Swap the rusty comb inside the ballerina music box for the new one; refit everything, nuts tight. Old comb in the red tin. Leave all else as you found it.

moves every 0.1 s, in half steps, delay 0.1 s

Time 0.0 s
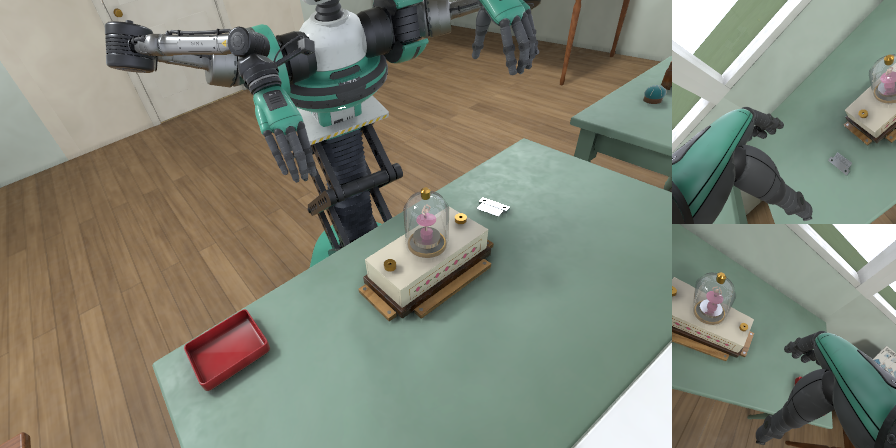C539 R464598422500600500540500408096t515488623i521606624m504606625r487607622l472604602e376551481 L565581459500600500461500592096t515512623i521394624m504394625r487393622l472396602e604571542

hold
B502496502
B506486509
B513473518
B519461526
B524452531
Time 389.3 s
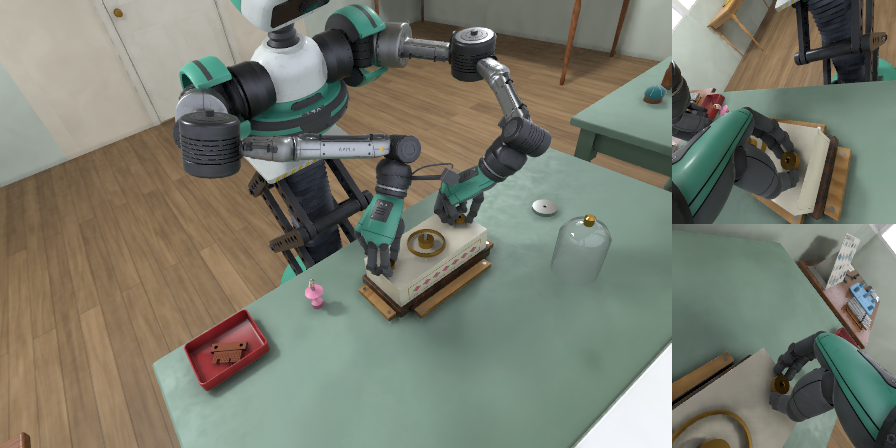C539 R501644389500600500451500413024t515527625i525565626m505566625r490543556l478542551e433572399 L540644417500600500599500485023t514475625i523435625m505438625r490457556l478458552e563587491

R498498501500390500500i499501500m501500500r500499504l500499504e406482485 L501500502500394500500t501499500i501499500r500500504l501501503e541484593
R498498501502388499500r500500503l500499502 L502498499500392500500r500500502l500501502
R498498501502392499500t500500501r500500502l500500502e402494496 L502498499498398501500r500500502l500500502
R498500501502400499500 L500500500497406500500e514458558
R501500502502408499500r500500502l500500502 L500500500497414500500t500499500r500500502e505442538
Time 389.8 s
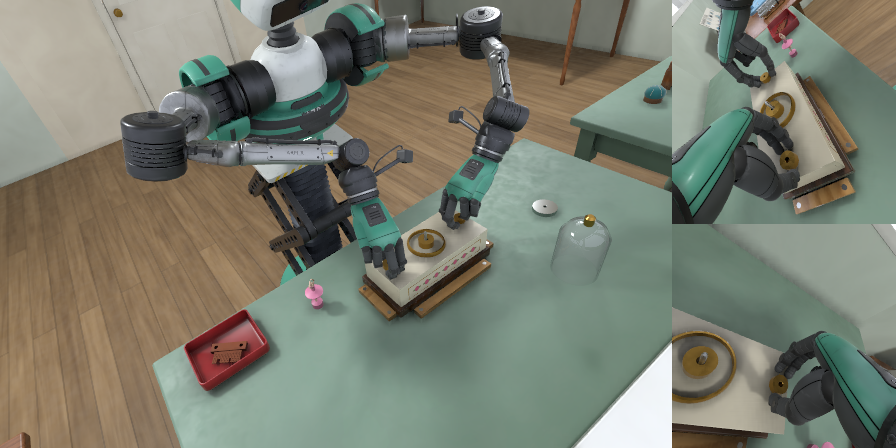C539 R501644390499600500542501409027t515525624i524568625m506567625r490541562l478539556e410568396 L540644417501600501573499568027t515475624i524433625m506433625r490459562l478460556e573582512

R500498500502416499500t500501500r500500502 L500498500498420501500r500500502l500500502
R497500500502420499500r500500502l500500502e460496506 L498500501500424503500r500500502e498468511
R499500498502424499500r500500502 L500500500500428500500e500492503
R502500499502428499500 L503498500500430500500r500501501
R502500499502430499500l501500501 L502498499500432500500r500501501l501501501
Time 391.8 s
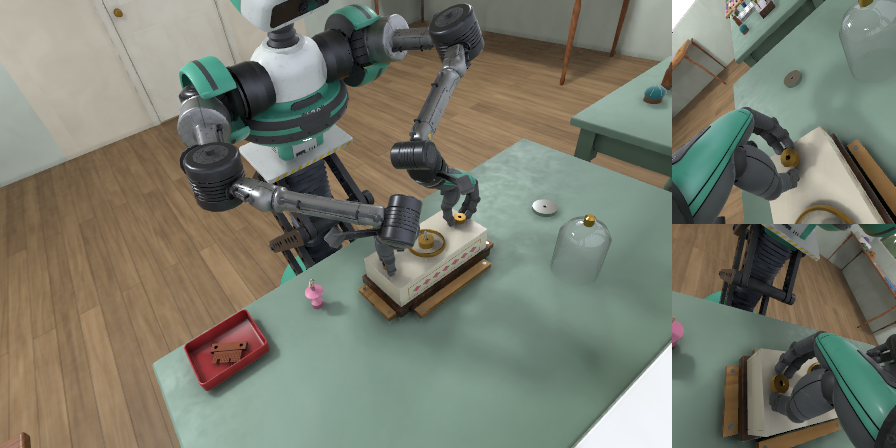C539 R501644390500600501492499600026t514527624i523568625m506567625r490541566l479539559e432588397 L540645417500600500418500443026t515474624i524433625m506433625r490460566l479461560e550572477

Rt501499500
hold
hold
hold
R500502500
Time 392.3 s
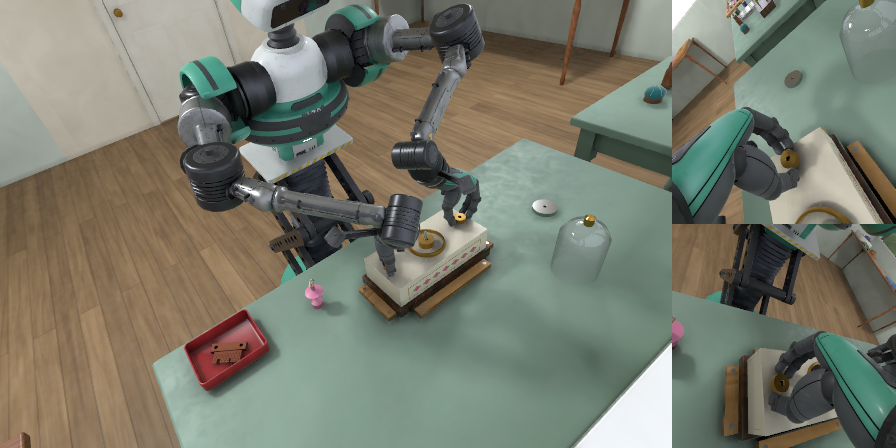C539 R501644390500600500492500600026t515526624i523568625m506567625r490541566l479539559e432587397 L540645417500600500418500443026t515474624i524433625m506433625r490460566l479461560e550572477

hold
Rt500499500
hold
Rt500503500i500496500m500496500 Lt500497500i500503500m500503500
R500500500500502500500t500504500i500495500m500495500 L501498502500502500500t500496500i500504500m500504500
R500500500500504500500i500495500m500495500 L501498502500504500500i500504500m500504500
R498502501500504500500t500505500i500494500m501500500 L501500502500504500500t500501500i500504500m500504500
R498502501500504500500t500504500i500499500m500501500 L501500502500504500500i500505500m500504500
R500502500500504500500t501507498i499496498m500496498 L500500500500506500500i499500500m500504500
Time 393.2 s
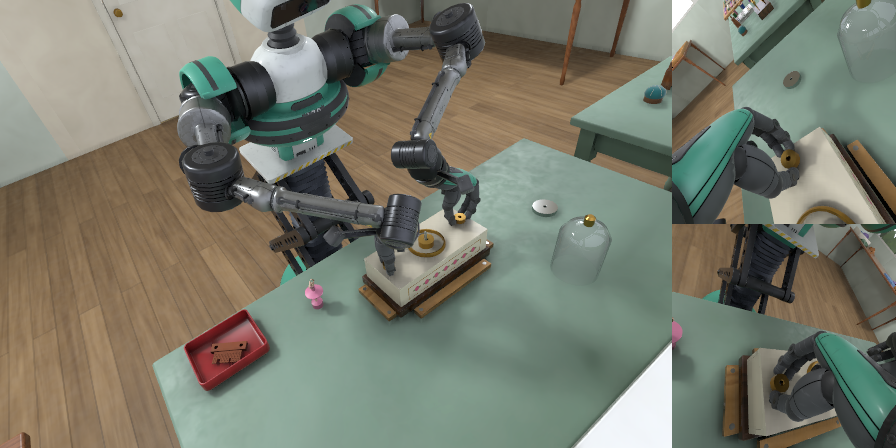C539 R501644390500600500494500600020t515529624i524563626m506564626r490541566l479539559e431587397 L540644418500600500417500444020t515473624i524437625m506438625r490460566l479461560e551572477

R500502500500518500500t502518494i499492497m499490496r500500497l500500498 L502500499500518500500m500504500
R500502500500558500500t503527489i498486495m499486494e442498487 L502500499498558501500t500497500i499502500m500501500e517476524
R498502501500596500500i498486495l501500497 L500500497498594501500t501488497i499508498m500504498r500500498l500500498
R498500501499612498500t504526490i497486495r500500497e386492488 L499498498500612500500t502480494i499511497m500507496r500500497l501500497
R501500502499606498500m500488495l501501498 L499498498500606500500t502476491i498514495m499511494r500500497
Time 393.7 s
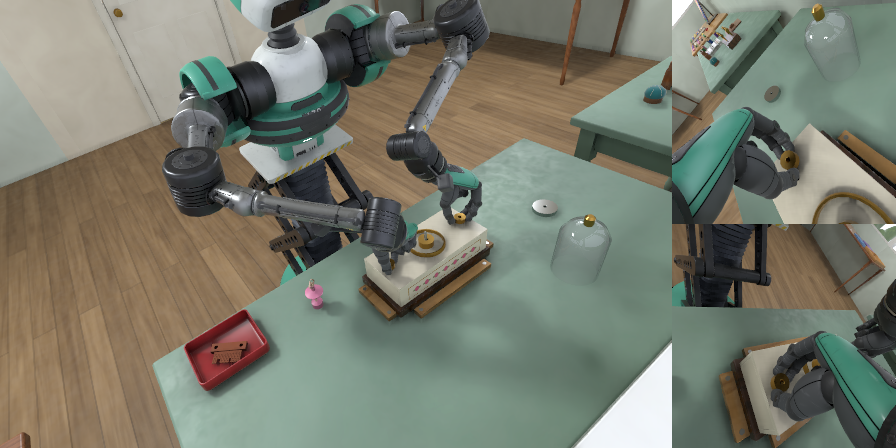C539 R501644390500600500531501595014t514532624i525561625m505562624r490541563l479539557e420587395 L541645417500600500402499480017t515472624i523438626m506441625r490460566l479461559e555568483

R501500502500580500500r500500497l500500498 L499498498500578500500t502474491i498515495m499512494r500500497l501499497
R500500500502554499500t506526489r499500497l500500498 L497498500500552500500t502476491i498515494r500500497e520488535
R502500499500540497500 L499498498498538501500t502477492m500510495r500500497l500500498
R500500500499536498500r500501497l500501498 L499498498498536501500t502476491i497516494m500511495r500500497l500500498
R500500500500536500500 L497498500500536500500l500500498
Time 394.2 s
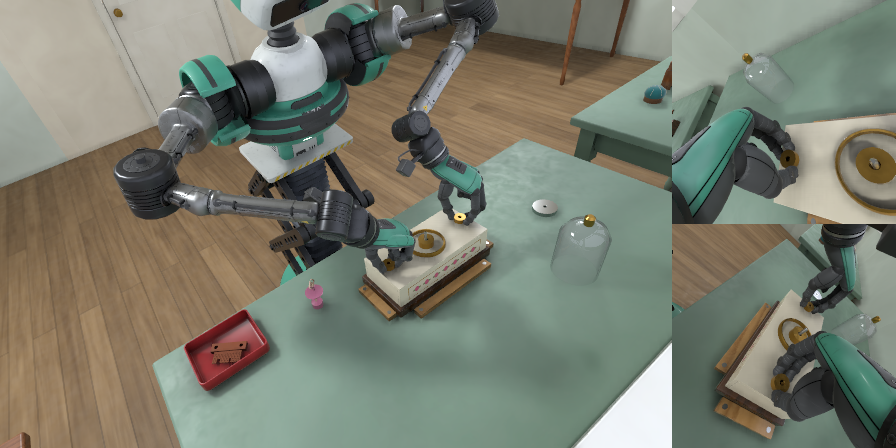C539 R501644390500600500583500555014t513531624i524560625m505561624r490540559l479540554e402585395 L541645417500600500410500544015t515470624i524439625m506442624r490460561l479460555e562564495

R502500499500542500500e480478502 L497498500500540500500r500499497l500499498
R500500500500492500500t507527489r499501498l500501498 L500500500500492500500i498516494l500499498e498498494
Re513514498
hold
Lt504475491r500499499l500499499
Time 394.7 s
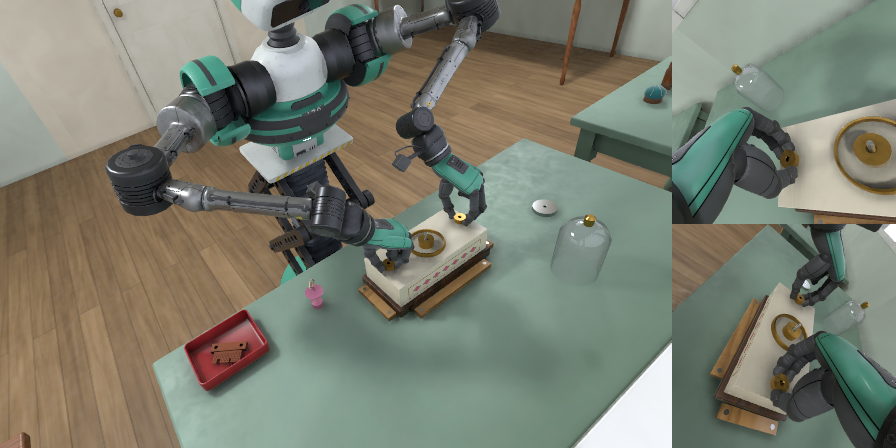C539 R501644390500600500588500547014t515531624i524561625m505560624r490542556l478541551e400584395 L541645417500600500416500554015t514470624i524439625m506441625r490459557l478459552e564564497

hold
R498500501498504501500
R498500501498514501500 Lt504483495i498511496m499508496r499498499
R498500501498526501500
R500500500500534500500
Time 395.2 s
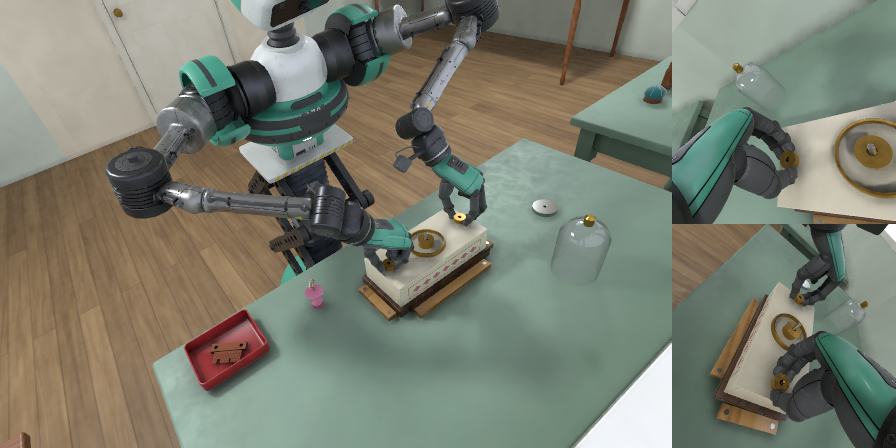C539 R501644390500600500590500544014t515531624i524561625m505561624r490542556l478541551e400584395 L541645417500600500415500553015t514470624i524439625m506441625r490458556l478458551e564564497

R500500500500532500500
R500500500500520500500
Lt505481494i498512496
Lt505478493i497513496m500509496
Lt505475491i497514494m500510495
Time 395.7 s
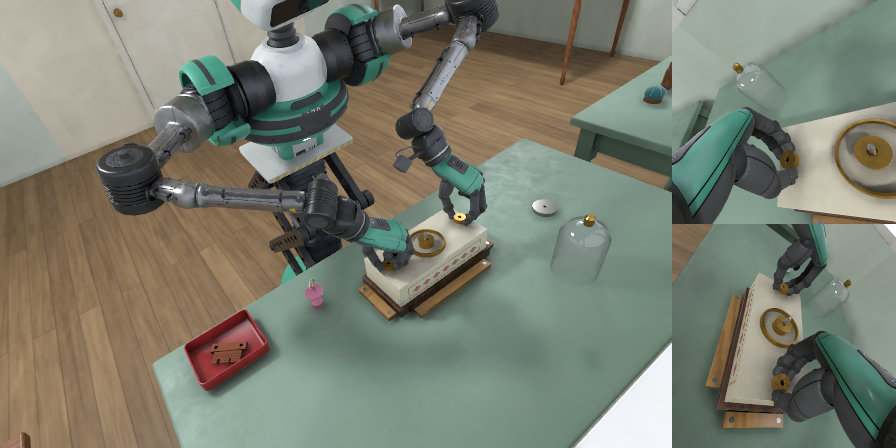C539 R501644390500600500597500525014t513532623i524560625m505561625r490542556l478541551e396582396 L541645417500600500415500553015t514471624i524439625m506442625r490457556l478458551e564564497

R500500500498504501500 Lt505474491i497515494m500511495
R500500500498516501500
R500500500500528500500t508527490i497486495r500501500e492482503
R500500500500534500500
R502498499498530501500 Lt505479493i498514495m499509496
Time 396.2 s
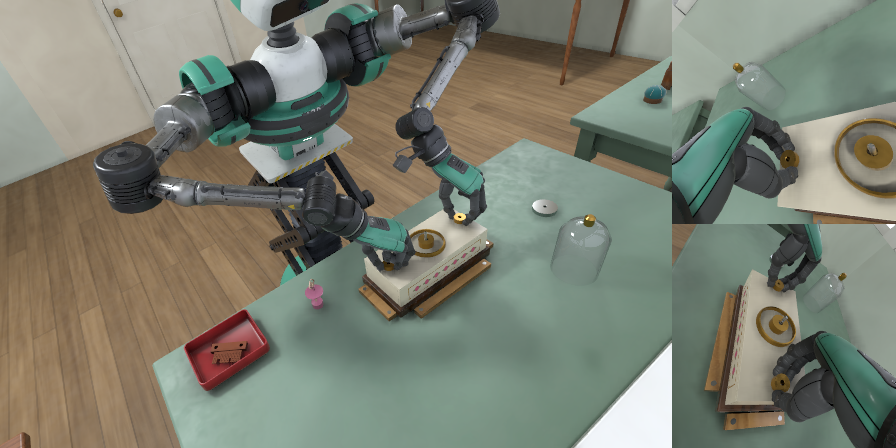C539 R501644390500600500599500515014t513532623i524560625m505561625r490542556l478541551e395581396 L541645417500600500415500553015t515470624i523439625m507442625r490457556l478458551e564563497

R499498498498520501500 Lt504483495i498512496m499507497
Rt511527489m500488495 Lt504481494
R500500500500498500500 Lt504483495
L500500500
hold
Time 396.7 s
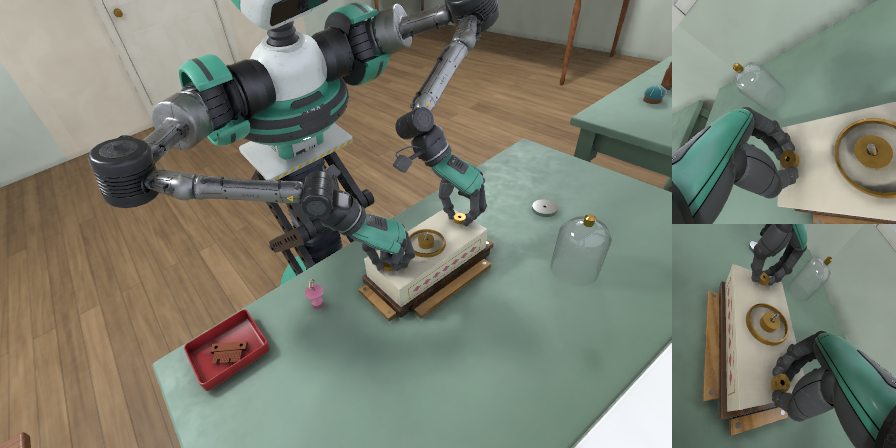C539 R501644390500600500600500502014t512532624i525560625m506562625r490543556l478541551e395579396 L541645417500600500415500553015t515470624i523439626m506441625r490457556l478458551e563563497

hold
hold
L500500500500512500500
Rt511527489i496486494 L500500500500528500500
L499500498500558500500t504481494
L499500498500584500500i498513495e528504564
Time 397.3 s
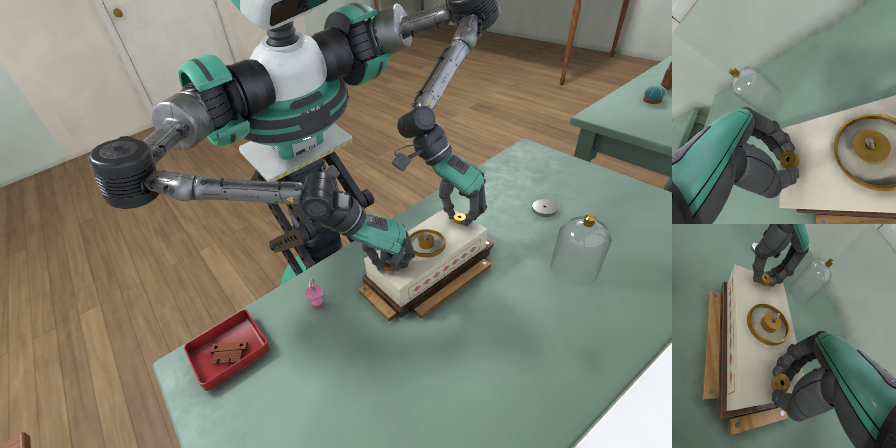C539 R501644390500600500600500503014t513532624i524560625m506562625r490543556l478541551e395579396 L541645417500600500420500560015t516471624i523439626m506442625r490457556l478458551e565563499

L499500498500598500500
Rt512528489e500498500 L497500500498596501500t501482494m500505497e519500558
L497500500498570501500t500481493
L497500500498542501500t499478492i498516494m500506497
L497500500500526500500t498476491i498517494m500507497
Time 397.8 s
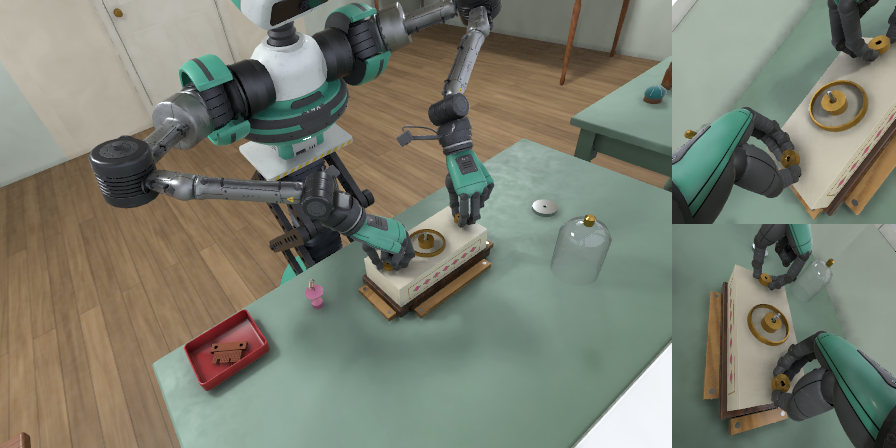C539 R501644390499600500600501503015t513531624i523560625m505562625r490543556l478541551e395579396 L541645417500600500482500598015t519470624i523438626m506443624r490457556l478458551e570564513

L497500500500524500500t497475491i498518494
L497500500501524502500i498518493
R500500500500500500500 L500500500500496500500t496475491
hold
hold
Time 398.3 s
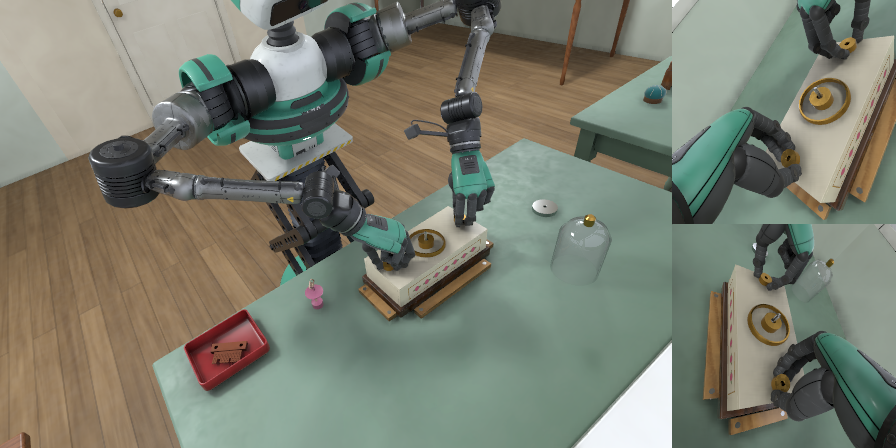C539 R501644390499600500600501503015t514531624i523560625m505562625r490543556l478541551e395579396 L541645417500600500498500600013t520470624i525439625m506444624r490457556l478458551e571564515

hold
Lt496475491
L500500500500502500500
L500500500502514499500e505510507
Rt512528488 L500500500502526499500t495475491
L500500500500534500500e507516507
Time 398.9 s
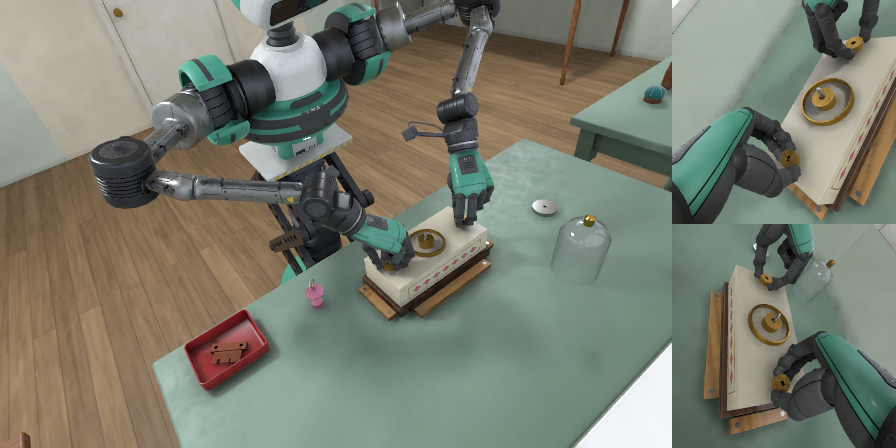C539 R501644390500600500600500504015t514531624i523560625m505562625r490543556l478541551e395579396 L541645417500600500498500600013t519470624i525439625m506443624r490457556l478458551e571565515

R500500500500500500500 L500500500500492500500
Lt493476490
hold
hold
L503500500500500500500
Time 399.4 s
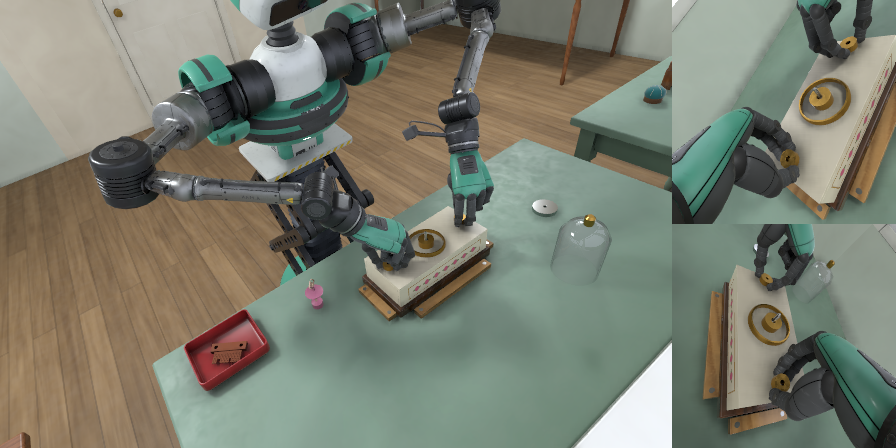C539 R501644390500600500600500504015t517531624i523561625m505562625r490543556l478541551e395579396 L541645417501600500499500600014t517470624i525440625m506443624r490457556l478458551e571566515

Rt505517494i498491497m500493497 Lt497485495i497510497m500505498
Rt501503500i500498500m500499500 Lt499497500i499502500m500501500
Rt500499500i500501500m500501500 L500500500500500500500t500501500i500499500m500499500
Rt501499500i500501500m500501500 Lt500501500i500499500m500498500
Rt501499500i500502500m500502500 L500500500t500501500i500498500m500497500
Rt501498500i500503500m500502500 Lt500502500i500498500m500497500
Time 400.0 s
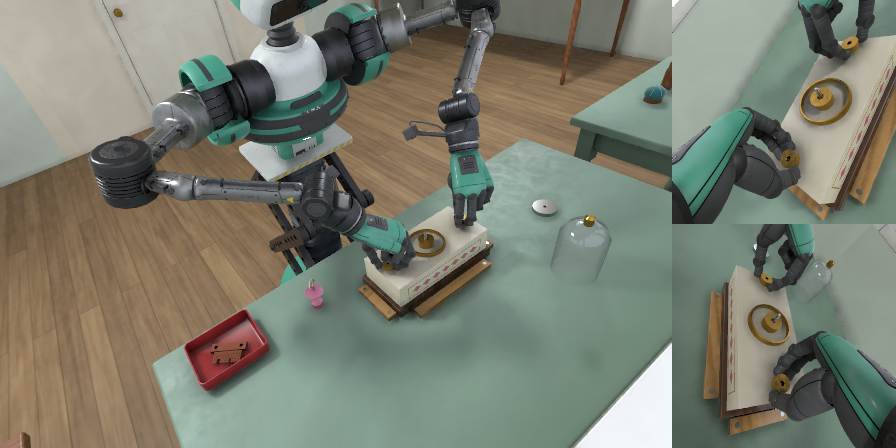C539 R501644390500600500600500504018t516529624i524562625m505563625r490543556l478541551e395579396 L541645417500600500499500600017t517472624i525438626m505442625r490457556l478458551e571566515

R500492500t500493500i500509500m500508500r500499502l500499501 L500492500t499507500i500492500m500489500r500502502l500501502
R500474500t500486500i500516500m501515500r500499504l500499503 L500476500t498512500i500485499m501484500r500501504l500501503e496482505
R492460499500504500500t499484500i500518500m501517500r500497505l501498506 L507464503500498500500t498515500i499482499m501482500r500503504l501503504
R469464498500514500500t499489500i500511500m501510500r500499506l500500504 L521468509500494500500t499516500i499483500m501482501r500501506l501501505
R445478495500524500500t499495500i500504500l500500502 L543484519500486500500i499489500m500487500r500501503
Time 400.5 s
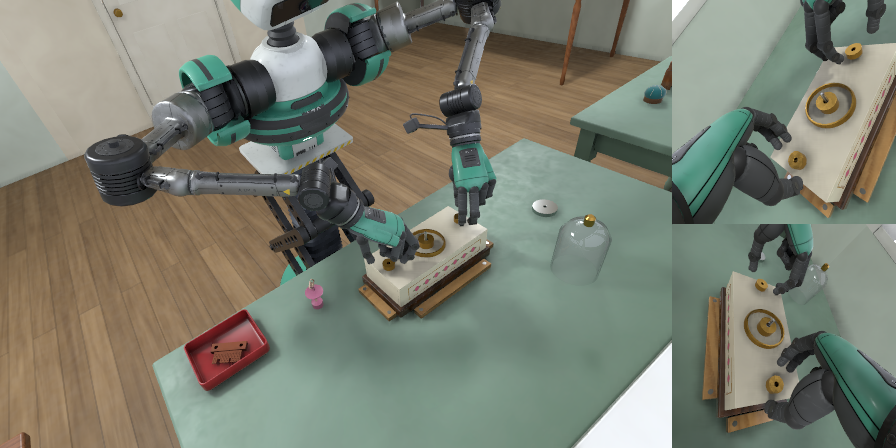C539 R499639390500600500600500501051t516514625i524580625m506581625r490540561l478540555e394578397 L542640417500600500498500600050t515486624i525420625m506422625r490460560l478461554e571564516

R422494494500532500500r500501503l500500502 L567504529500478500500m500493500r500500502l500500503e516530550
R408506491500538500500r500500502 L587518536500474500500r500500502e516538557
R403510490500540500500r500500502 L595526541500472500500l500500502e515536556
R405510491500538500500l501500502 L597524540497470500500r500500502e507538551
R411510492501536502500 L598528541499468498500r500500502l501500501
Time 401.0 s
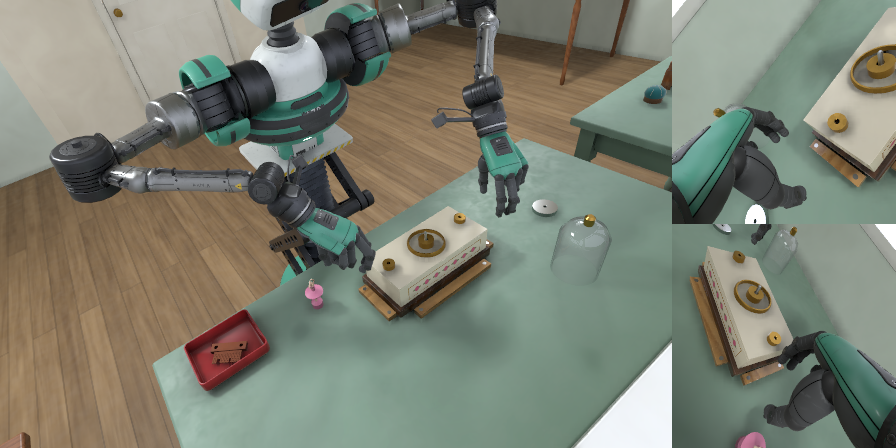C539 R478638388500600500596500470056t515511625i524582625m506582625r490541565l478540558e373579405 L562642425500600500477500597068t515495624i524412625m506412625r490460564l478461559e573569528

R425508494501530502500 L599528540499468498500
R443506496501522502500l500499501 L595528538500470500500
R463506497498514501500 L590528537500472500500
R483504497498508501500 L579524532499474498500e499508516
L566520527499478498500
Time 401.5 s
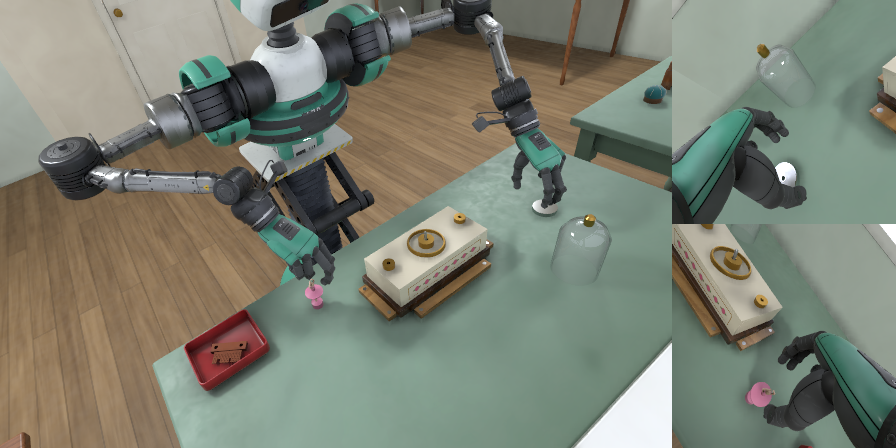C539 R462640387500600499587499451056t515511625i524582625m506582625r490541566l478539560e358583416 L587650435500600499452501588068t515495624i524412625m506412625r490460566l479461559e574577539

L547512518499486498500
R500500500 L529510514502490499500
L513504505
L504500502
hold
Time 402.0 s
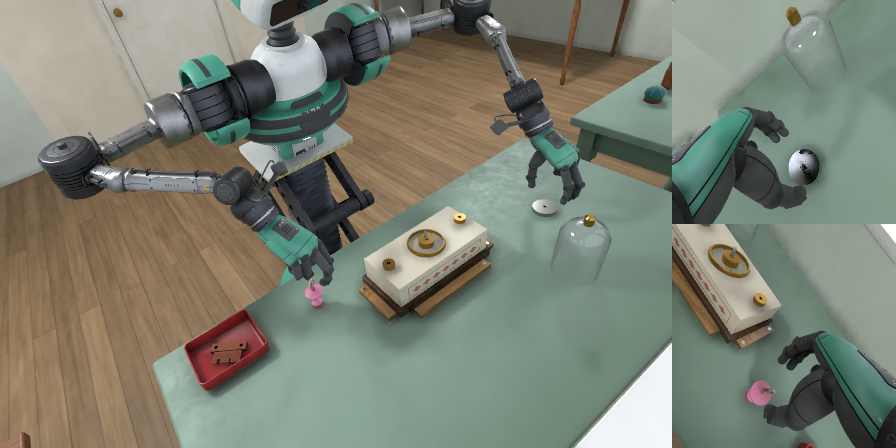C539 R462640387500600500587500450056t515511625i524582625m506582625r490541566l478539560e358583416 L596653439501600499443501582068t515495624i524412625m506412625r490460566l479461559e574578541

hold
R498518501 L498514501
R496540501 L498530501
R496560501 L500542500
R498570501 L500542500
R498572501 L500538500
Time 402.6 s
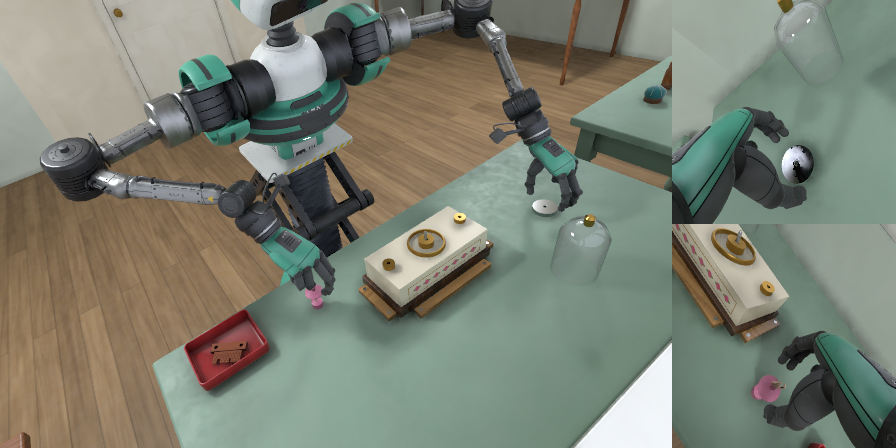C539 R462649387500600500587500450056t515511625i524582625m506582625r490541566l478539560e359584416 L596659439501600499443501582068t515495624i524412625m506412625r490460566l479461559e574579539

R500562500 L500526500
R500548500500500500500 L500512500
R500532500
R498516501
hold
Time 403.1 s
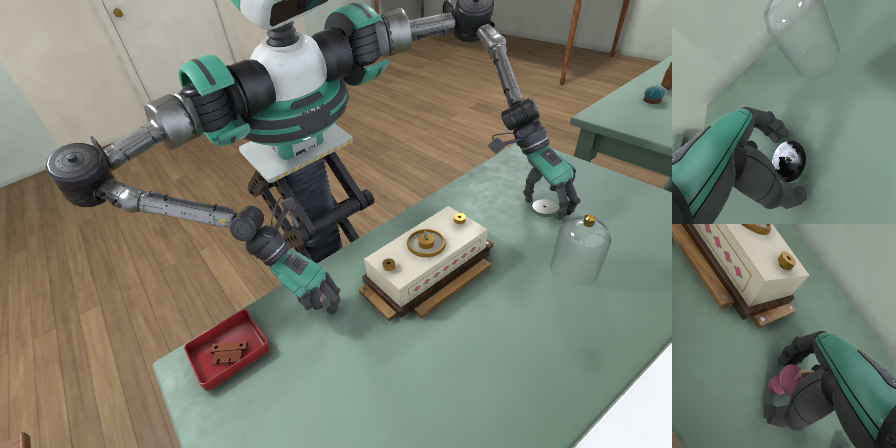C539 R462663387500600500587500450056t515511625i524582625m506582625r490541566l478539560e362586413 L596664439501600499443501582068t515495624i524412625m506412625r490460566l479461559e574581538

hold
L500500500
R500500500 Lt500497500i500504500m500503500
Lt500494500i500506500m500505500
R500498500 Li500506500m500505500
Lt500495500i500505500m500505500
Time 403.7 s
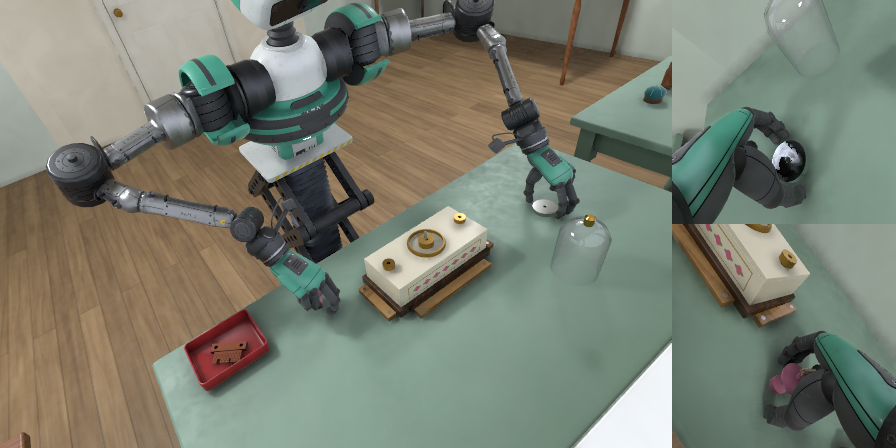C539 R462663387500600500587500450056t515511625i524582625m506582625r490541566l478539560e362586413 L596664439501600499443501582061t515492624i524416625m506416625r490460566l479461559e574581538

Lt500495500i500506500m500505500
Lt500495500m500505500
Lt500495500i500505500m500505500
Lt500495500i500505500m500505500
Lt500500501i500501500m500505500
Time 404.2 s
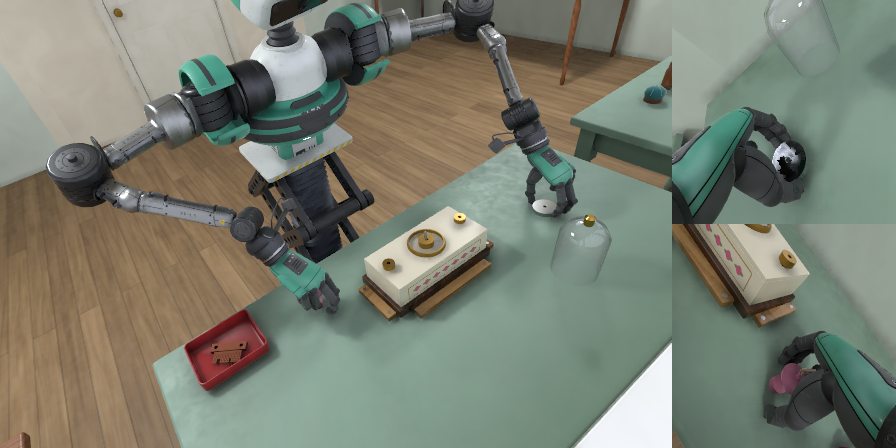C539 R462663387500600500587500450056t515511625i524582625m506582625r490541566l478539560e362586413 L596664439501600499443501582050t515488624i524423625m506422625r490460566l479461559e574581538

Lt500499500m500501500
Lt500493499i499502500m500502499r500500499l500500499
Lt501486498i499505499m500504498r500500497l500500497
Lt501484498i499507499m500506498l501500497
Lr500500497
L500496500t501485498i500508499m500507499r500500497l501499498
L497478500l500500498
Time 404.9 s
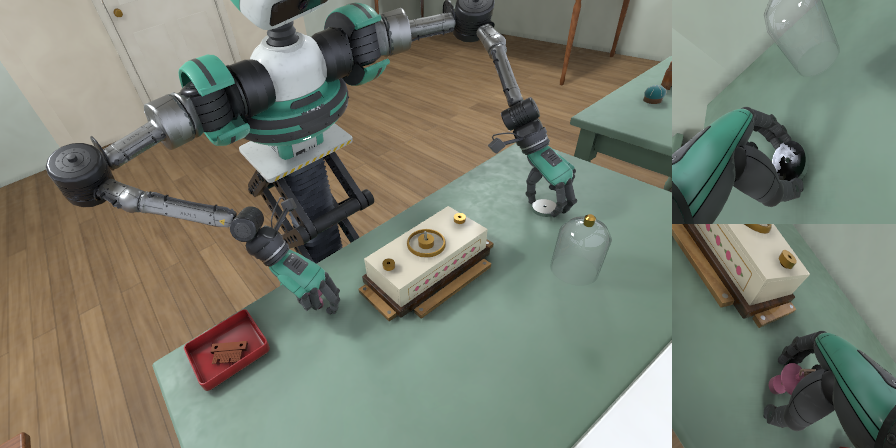C539 R462663387500600500587500450056t515511625i524582625m506582625r490541566l478539560e362586413 L596664439501600499443501582046t515486624i523425625m506424625r490460563l479461557e574581538

L489456495r500500497l500500498
L467440484l500500498
L440434471t501485498r500499497l500499498
L421442461
L412452455m500507498r500499498l500499498e502478464
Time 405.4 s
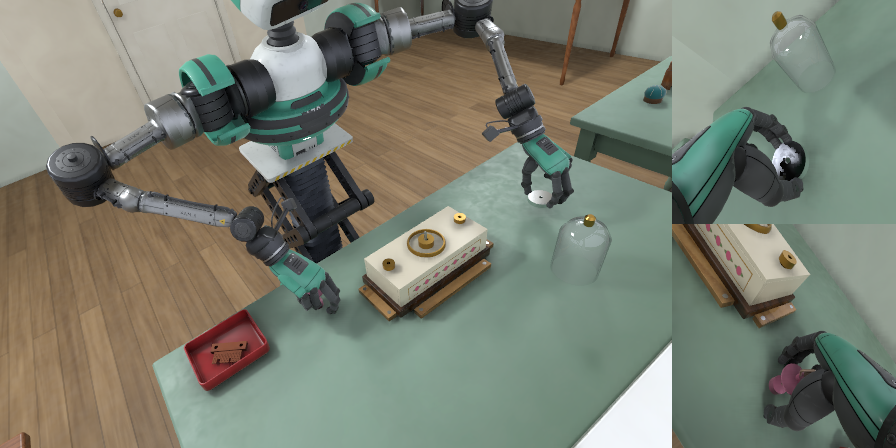C539 R462663387500600500587500450056t515511625i524582625m506582625r490541566l478539560e362586413 L589653436501600499443502582046t515486624i524425625m506425625r490460559l479460553e574579539

L407462455e500474451
L404466455e498474445
L404466455498500501500r500499499l500499499e494476436
L404468455
L405466452
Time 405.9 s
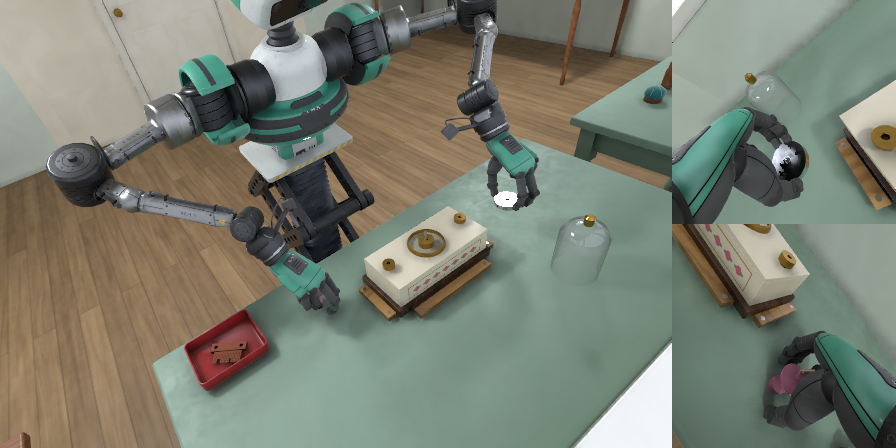C539 R462663387500600500587500450056t515511625i524582625m506582625r490541566l478539560e362586413 L565642425501600499443502582046t515486624i524425625m506425625r490459557l478459551e574573526

L405466452r499498499
L404468455e476472424
L404468455
L403470453
L406478457
